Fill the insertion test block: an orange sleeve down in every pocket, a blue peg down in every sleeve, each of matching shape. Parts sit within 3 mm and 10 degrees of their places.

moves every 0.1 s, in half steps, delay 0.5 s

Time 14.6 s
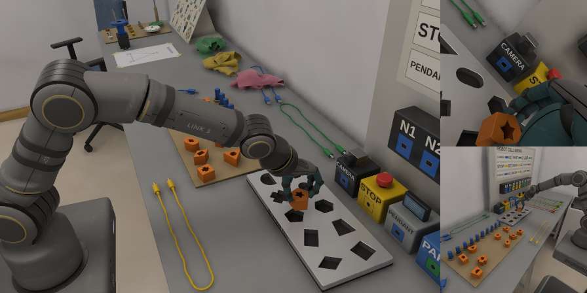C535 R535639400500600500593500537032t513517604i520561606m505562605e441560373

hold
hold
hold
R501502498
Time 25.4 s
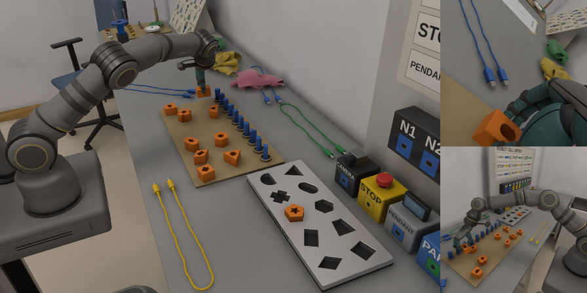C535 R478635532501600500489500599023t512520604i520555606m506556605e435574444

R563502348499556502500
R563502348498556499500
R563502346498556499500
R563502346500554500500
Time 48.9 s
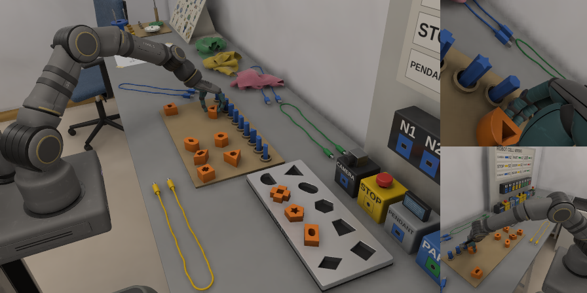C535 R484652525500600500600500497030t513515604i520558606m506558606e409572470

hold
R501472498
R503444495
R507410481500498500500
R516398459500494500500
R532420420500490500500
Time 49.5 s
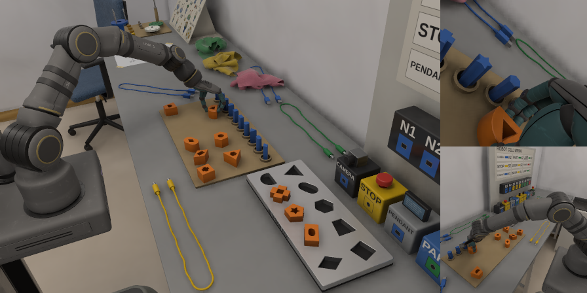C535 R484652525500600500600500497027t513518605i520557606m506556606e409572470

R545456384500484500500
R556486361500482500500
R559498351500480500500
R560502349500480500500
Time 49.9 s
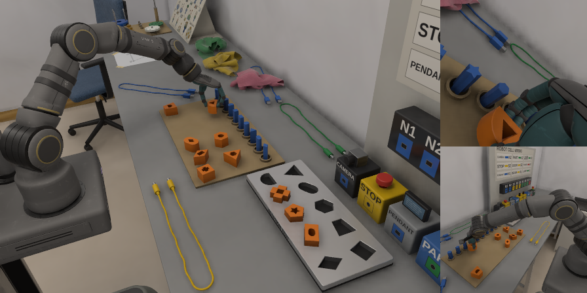C535 R485642524501600500600499497027t513518605i520557606m506556606e408567465

R560504349500480500500t501523493
R561504347500480500500
R561504347500480500500
R561502347501480498500
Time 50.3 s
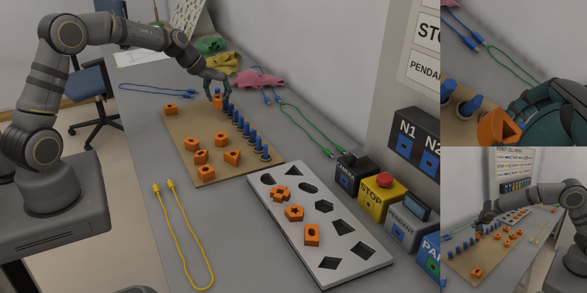C535 R492635505501600500600499506027t513518605i520557606m506556606e409559453

R561502347501480498500
R561502347501480498500
R561504347501478498500
R560508349501478498500
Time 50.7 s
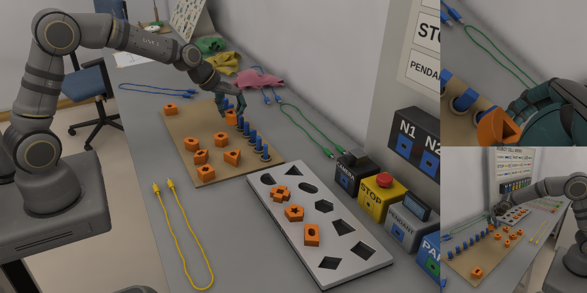C535 R502636480500600500598500518026t513518604i520557606m506557606e413556440

R556516358501480498500
R540534395
R523548438500492500500
R510542474
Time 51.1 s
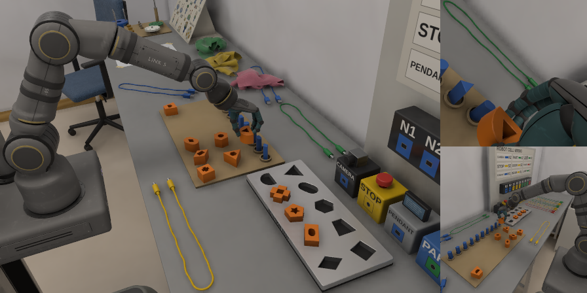C535 R512636456501600501596499529026t513518604i520557606m506557606e419557426

hold
hold
hold
hold
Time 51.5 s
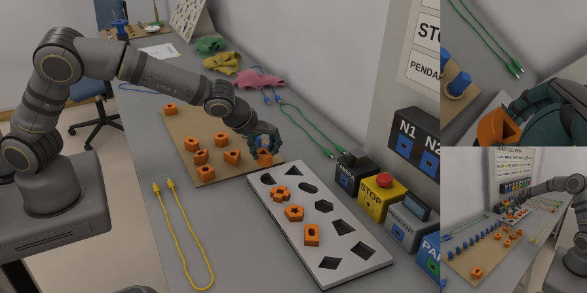C535 R520640435501600501592498538026t513518604i520557606m506557606e425563415

R500500500
hold
R499500502
hold
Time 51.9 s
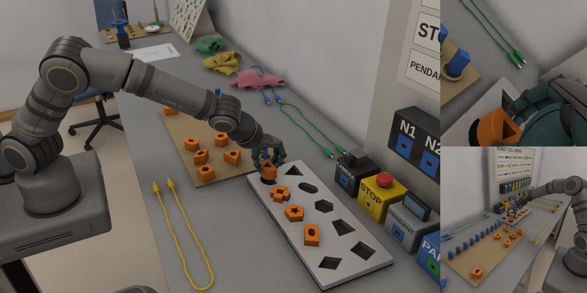C535 R521644433501600501592499539026t513518604i520557606m506557606e427564413

R499500502
hold
R500500500
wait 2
R500502500
R500506500501502498500
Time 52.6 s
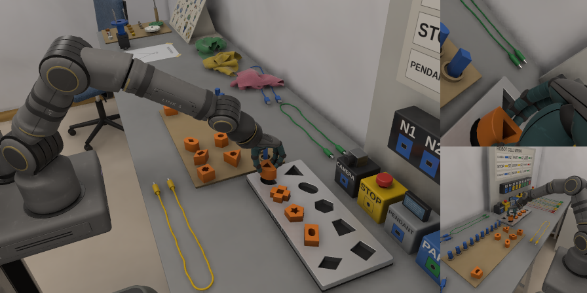C535 R520644433501600501592499539026t513518604i520557606m506557606e427564414

R500510500t500522493
R500514500
R500514500500502500500
R500514500
R500514500
R500514500
R500514500
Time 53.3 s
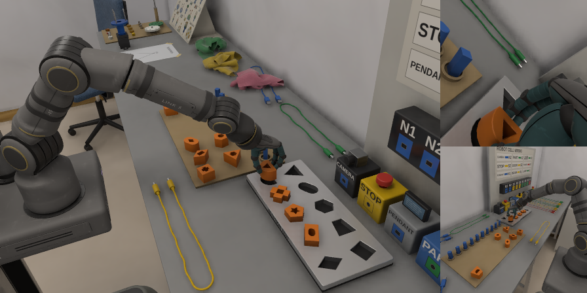C535 R520646433502600501592498539026t512518604i520557606m506557606e427564413

R500514500
R500516500t503522494i499489497m499488495
R500520500
R500514500
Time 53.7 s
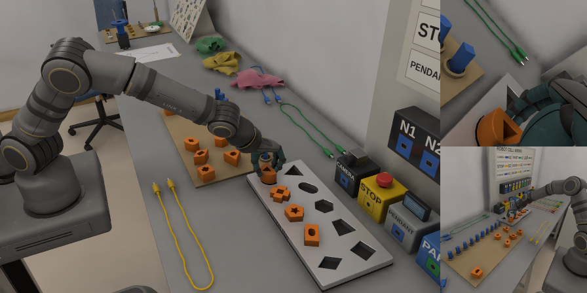C535 R520648433502600501593498538026t511518604i520557606m506557606e428565413

hold
R500502500
hold
hold
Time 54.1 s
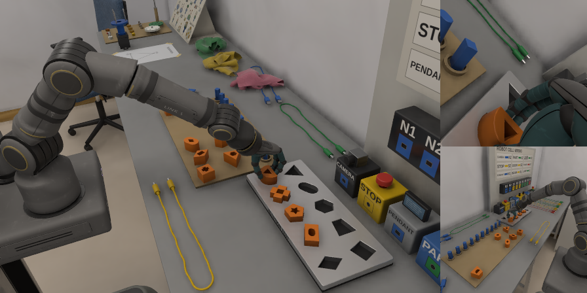C535 R521650433502600501593498538026t511518604i520557606m505557606e429566413

Rt501512498i500494499m500494498
R500498500t500501500i500500501m500499500
Rt500499500i500501500m500501500
R500494500t500499500i500502500m500502500
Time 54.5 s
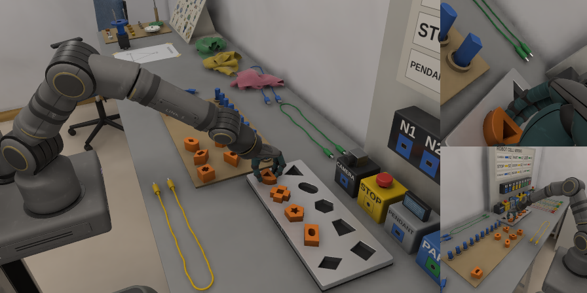C535 R521652433502600501593498538029t512516605i520558606m505558606e429566413

R500476500t500498499i500502499
R496454503t500498500i500503500m500502500
R483432521500490500500t500493500i500508500m500509500
R467424544500478500500t501494500i500508499m500509499
R442442579500458500500t501497500i500506499
R422468606499444502500
R408490626499434502500
R401500634499430502500e482490496
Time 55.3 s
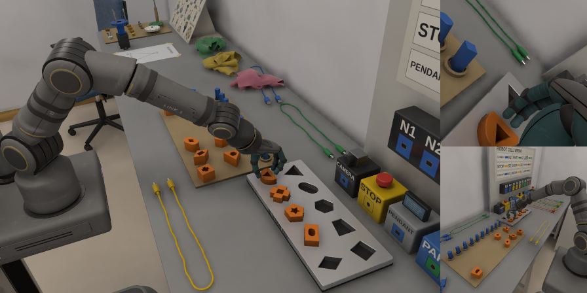C535 R520646434502600501592498539036t512513604i520562606m505561606e427564414

R401502636500430500500
R399504635500428500500
R399502635500428500500
R399502635499428502500
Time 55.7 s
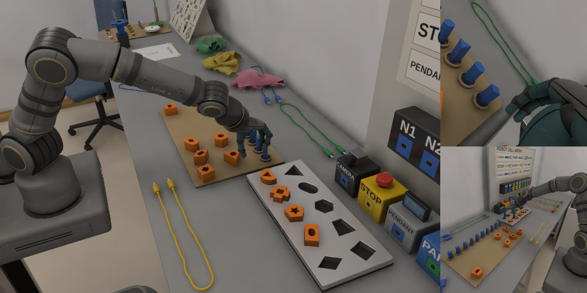C535 R509638449501600501578498563045t513510604i520568605m505568605e420559414

R401502636499430502500
R401502636499430502500
R401502634500430500500
R400502634502430501500
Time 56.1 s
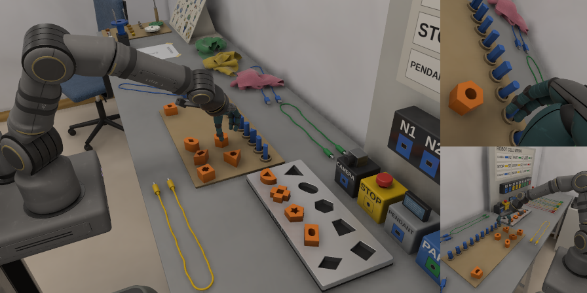C535 R492639472501600501547499588045t513510604i520568605m505568605e419558415

R400502634502430501500
R400502634500430500500
R402502633500430500500
R405502627500434500500
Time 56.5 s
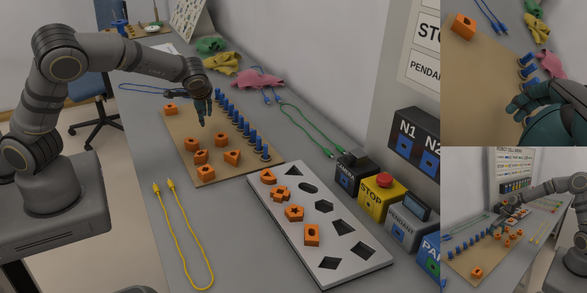C535 R476639495501600500508500600045t513510604i520568605m505568605e423560420

R418502609500444500500
R437502585500456500500
R459502551500472500500
hold
